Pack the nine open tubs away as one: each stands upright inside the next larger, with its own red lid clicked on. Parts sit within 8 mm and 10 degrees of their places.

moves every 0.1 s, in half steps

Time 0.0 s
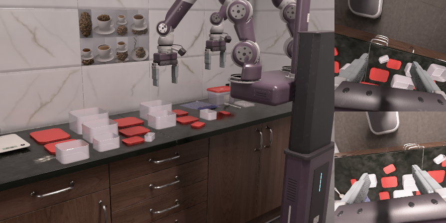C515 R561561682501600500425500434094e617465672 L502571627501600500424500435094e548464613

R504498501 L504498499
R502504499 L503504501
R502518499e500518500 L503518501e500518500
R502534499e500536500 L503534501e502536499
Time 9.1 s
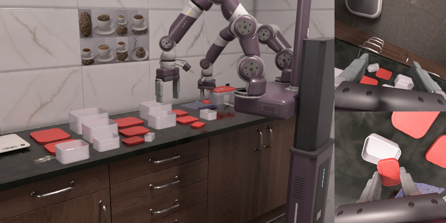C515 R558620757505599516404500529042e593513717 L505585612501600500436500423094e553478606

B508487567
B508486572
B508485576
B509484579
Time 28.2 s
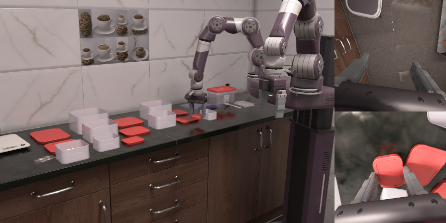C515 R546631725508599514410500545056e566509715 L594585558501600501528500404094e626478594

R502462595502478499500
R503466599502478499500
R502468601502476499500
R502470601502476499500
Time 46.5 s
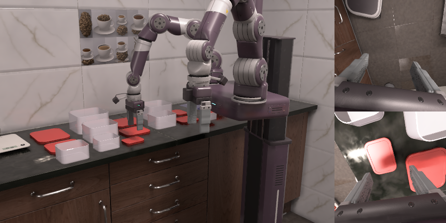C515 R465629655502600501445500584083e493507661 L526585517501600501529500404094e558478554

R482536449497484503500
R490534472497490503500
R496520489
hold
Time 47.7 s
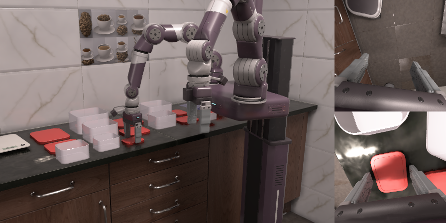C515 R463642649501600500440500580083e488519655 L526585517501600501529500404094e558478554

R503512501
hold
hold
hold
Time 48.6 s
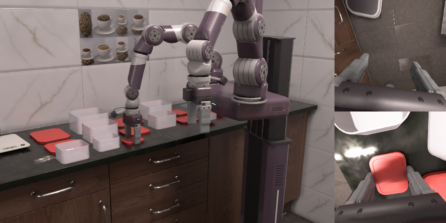C515 R463643649500600500440500580070e487520655 L526585517501600501529500404094e558478554

R505470507500498500500
R505450521500494500500
R509438543500490500500
R515436567500484500500
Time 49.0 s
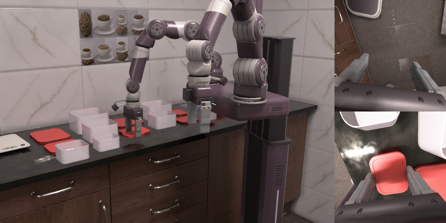C515 R464634654500600500437500578070e491512659 L526585517501600501529500404094e558478554

R522442586501476497500
R528454598501472497500
R533464605502470499500
R538474607502468499500
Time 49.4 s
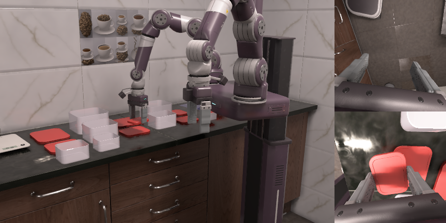C515 R469624673500600499423500564070e497502672 L526585517501600501529500404094e558478554

R544480607502466499500
R551484607502466499500
R554488604502466499500
R559492600503464497500
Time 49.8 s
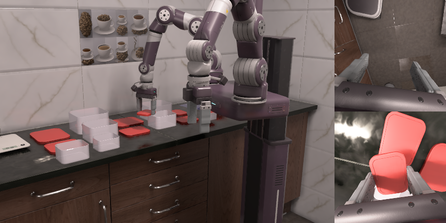C515 R477620692499600499412500547070e504498687 L526585517501600501529501404094e558478554

R566496597503464497500
R571498594502464499500
R576500590502464499500
R581502586504464499500
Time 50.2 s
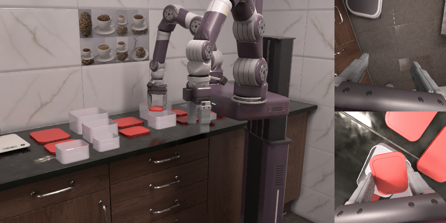C515 R492620714499600499402499519070e513497700 L526585517501600501529500404094e558478554

R586504580503464497500
R590504574501464497500
R594504568501464497500
R599504565501464497500
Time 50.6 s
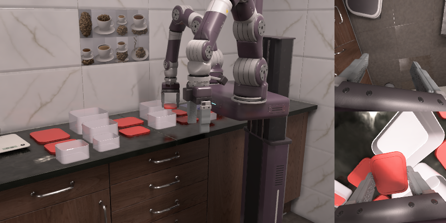C515 R510621730499600499400499493070e524498711 L526585517501600501529500404094e558478554

R603504557501464497500
R605504552501464497500
R608506547501466497500
R609508544501468497500
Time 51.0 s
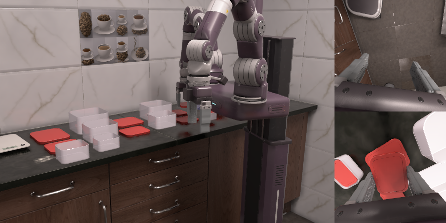C515 R531622741499600499405499468070e538499718 L526585517501600501529500404094e558478554

R611508537501468497500
R609508532501468497500
R600508526501472497500
R586512521501476497500
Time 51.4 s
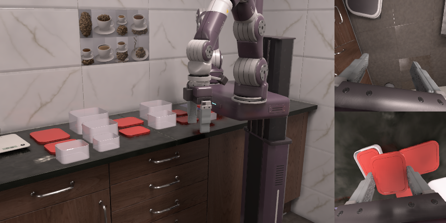C515 R552624748499600499415498448070e553501723 L527585518501600501529500404094e558478554

R566514513501482497500
R541512507501488497500
R518506502
hold
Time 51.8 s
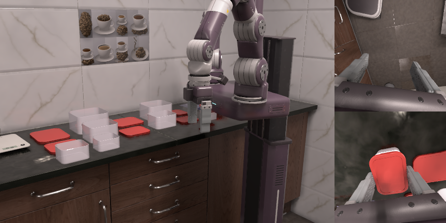C515 R562626750500600499420499440070e559504725 L527585518501600501529500404094e558478554

hold
hold
R499512498
R499524498
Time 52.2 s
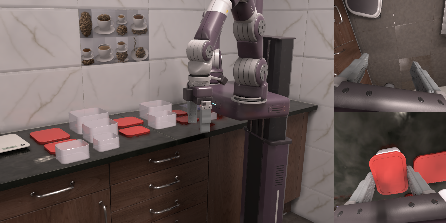C515 R562627750500600499420500440070e559505725 L526585517501600501529500404094e558478554

R499526498500502500500
R500520500
R500518500
R499520498
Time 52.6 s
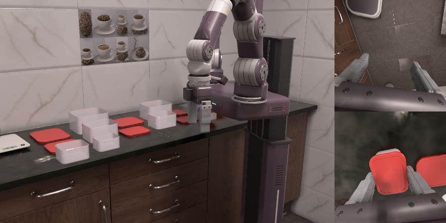C515 R562632750500600499419500441070e560509728 L526585518501600501529500404094e558478554

R499520498
R500516500
hold
R499514498
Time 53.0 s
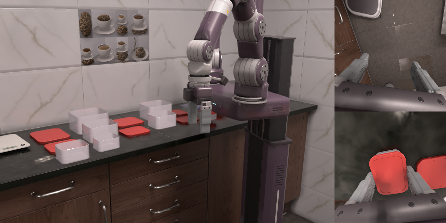C515 R562634750500600500419499441070e560510729 L527585517501600501529501404094e558478554

hold
hold
R499494498
R497472499
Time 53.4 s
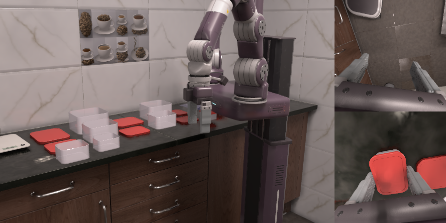C515 R562634750500600499419499441070e560510728 L527585517501600501529500404094e558478554

R493440498499498498500
R481420490499494498500
R454418478500488500500
R429430466498482501500
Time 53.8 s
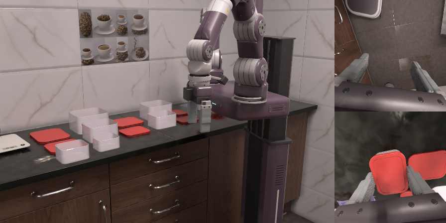C515 R557619748501600500422501437070e555498720 L527585518501600500529500404094e558478554

R409452458498476501500
R400474452499472503500
R397488447499472503500
R398492445499472503500
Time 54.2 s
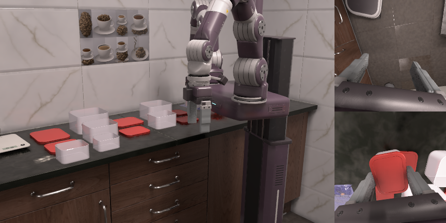C515 R540613740501600500433501426070e543491711 L526585517501600500529500404094e558478554

R401494442499470503500
R401494437497470503500
R401494435497470503500
R403494435498472501500
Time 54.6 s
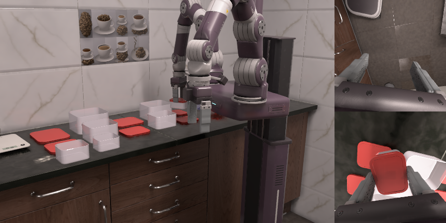C515 R517612726502600500452501412070e531490704 L526585517501600500529500404094e558478554

R406494432498472501500
R410494430497470503500
R411494428497470503500
R412494425499470503500
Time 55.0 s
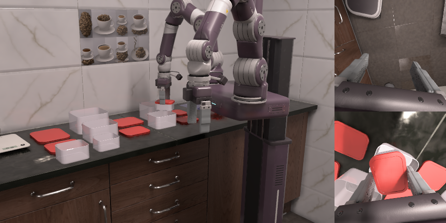C515 R498611712502600500472501404070e519490695 L526585517501600500529500404094e558478554

R413494423499470503500
R416494419497470503500
R420494418496470501500
R419492416498470501500
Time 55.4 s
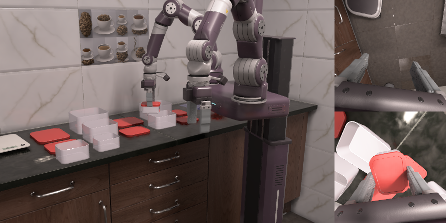C515 R480610696502600501493501400070e510491685 L526585517501600500529500404094e558478554

R421494415498470501500
R426494412497470503500
R427494409497472503500
R431496408498472501500
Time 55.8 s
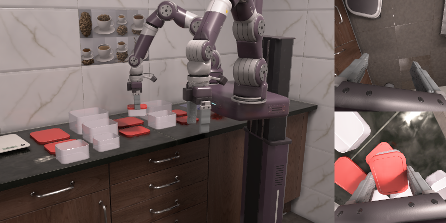C515 R464609678502600501514501401070e503494674 L526585517501600500529500404094e558478554

R433498407498470501500
R434498404498470501500
R438500403498470501500
R440502402498472501500
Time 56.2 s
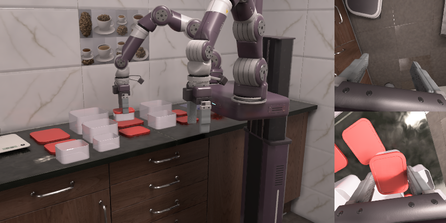C515 R450609658502600501535501406070e495500663 L526585517501600501529500404094e558478554

R442506402497472503500
R446508400497472503500
R453514409498474501500
R461518420498478501500
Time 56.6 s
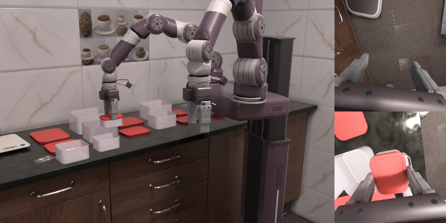C515 R439612638502600501553500415070e489509652 L526585517501600501529500404094e558478554

R471524442499484503500
R482526462499490503500
R494516483
R499504496
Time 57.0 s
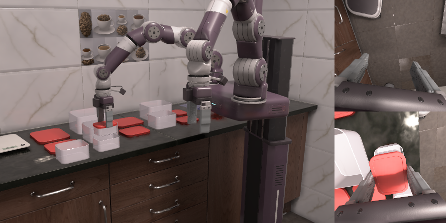C515 R435617629502600501559500419070e486517647 L526585517501600501529500404094e558478554

hold
hold
hold
hold
hold
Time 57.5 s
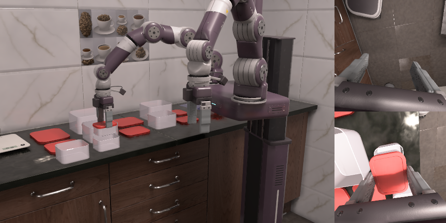C515 R435617629501600501559500419070e486517647 L526585517501600501529500404094e558478554

R503498503
hold
hold
hold
R504506499498498501500
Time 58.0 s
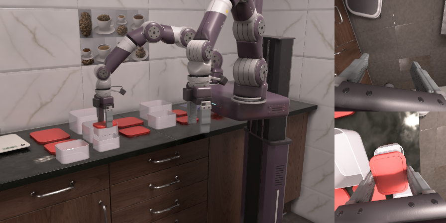C515 R435617629501600501559500419070e486516647 L526585517501600501529500404094e558478554

R506516498
R504526501
R503534501
R503538501
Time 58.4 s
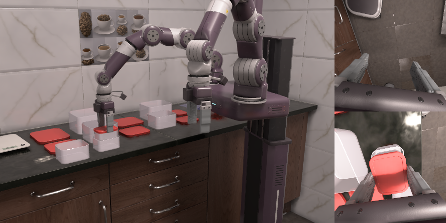C515 R435623628501600500560499420070e485520646 L526585517501600501529500404094e558478554

R501534502
R501528502
R503520501
hold
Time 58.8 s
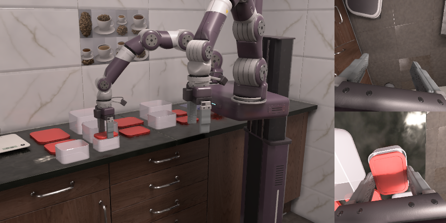C515 R435629628501600500560499420070e483524646 L526585517501600501529500404094e558478554

R501500502
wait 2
R503500501
R503502501500500500513
hold
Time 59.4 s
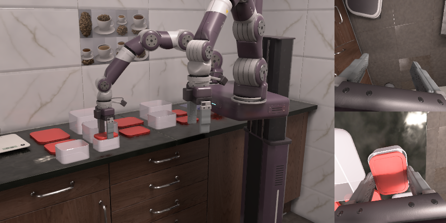C515 R435630629501600500560500420072e483525646 L526585517501600501529500404094e558478554

hold
hold
R503496503
R505480507
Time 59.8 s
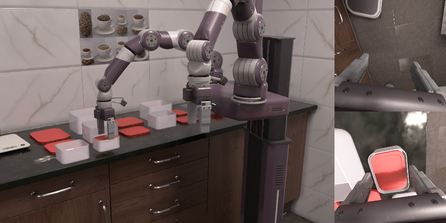C515 R436629629501600500560500420083e483525646 L526585517501600501529500404094e558478554

R509462514500504500500
R518450534500510500500
R531446553499516498511
R543452574499522498500
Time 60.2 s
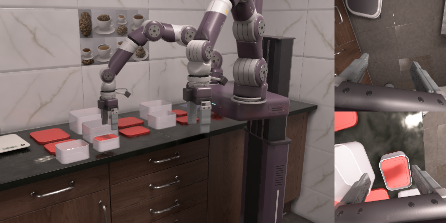C515 R440619636501600500553499415094e487515650 L526585517501600501529500404094e558478554

R550460588500526500500
R556470597500528500500
R556478597501528497500
R556484599501530497500
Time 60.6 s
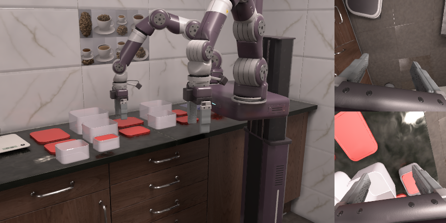C515 R451613656501600499535499406094e493503661 L526585517501600501529500404094e558478554

R557488601501530497500
R559490600502528499500
R558494598502528499500
R558496598502530499500
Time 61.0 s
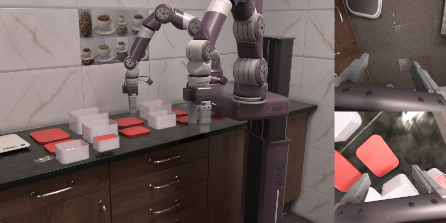C515 R461612674500600499517499401094e500497673 L526585517501600501529500404094e558478554

R557496601501530497500
R557498601501530497500
R557500601502530499500
R559500600502530499500
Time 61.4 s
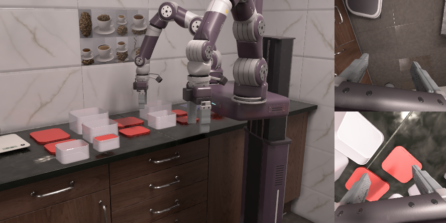C515 R473612697500600498493498400094e506494685 L526585517501600501529500404094e558478554

R559500600502530499500
R559502600504530499500
R559502600504530499500
R558500598501530497500
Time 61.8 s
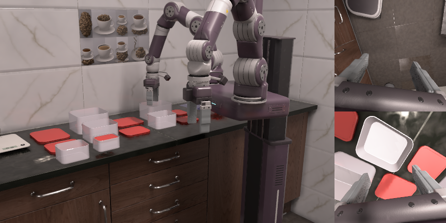C515 R485612718500600498471499404094e513494697 L526585517501600501529500404094e558478554

R559500600501530497500
R559502600502530499500
R557502601504530499500
R556500599504530499500
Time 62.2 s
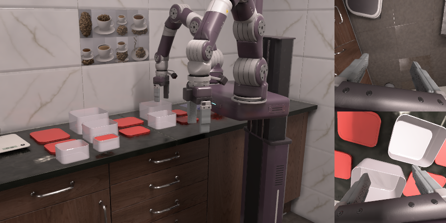C515 R495612736500600498454498411094e520496709 L526585517501600501529500404094e558478554

R558500598502530499500
R558500598502530499500
R559502600501530497500
R559508600501530497500
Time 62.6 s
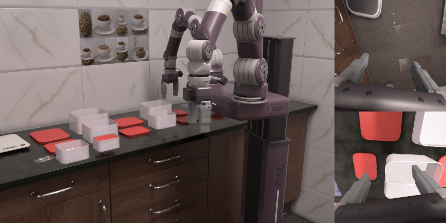C515 R508613759500600498434498425094e527500720 L526585517501600501529500404094e558478554

R557516596504530499500
R551536590504526499500
R544556576502522499500
R531572551502516499500
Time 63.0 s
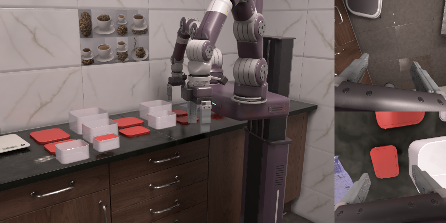C515 R518622776500600498421499438094e532511732 L526585518501600501529500404094e558478554

R518576526
R507566508
R500548500
R499526498
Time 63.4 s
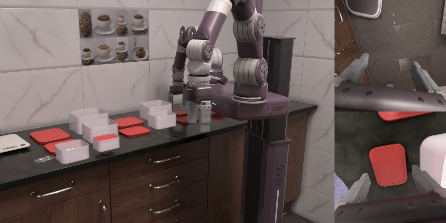C515 R519634778500600499420499439094e532522737 L526585518501600501529500404094e558478554

hold
hold
hold
R502498499500502500500
R502500499
